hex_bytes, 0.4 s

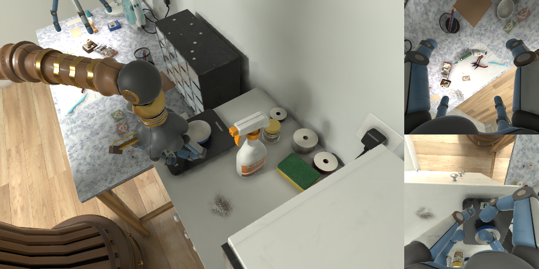R -156 604 365, 0 100 0, 25 0 97, 15, tips 0 0 179, 34 0 133, 0 35 132, -34 0 132. L -561 530 1030, 0 100 0, 48 0 -88, 195, tips 0 110 179, 110 0 179, 0 -110 179, -110 0 179. Camera 668, -10 80 59, 99 12 0

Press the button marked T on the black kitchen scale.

8037F687C800800800EC7800800800800800800800800800800800800800800800800800800000800800800800800800800800800800800800
